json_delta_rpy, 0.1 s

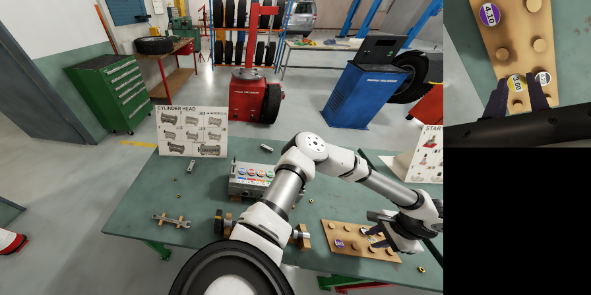R 480 -506 872, 2 1 -100, 100 0 2, 29. Base. Camera 251 11 1477, 71 10 -69, 14 -99 0

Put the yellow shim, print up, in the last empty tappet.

{"arm": {"position": {"x": 11.6, "y": 16.0, "z": 12.1}, "grip": 0.00}}
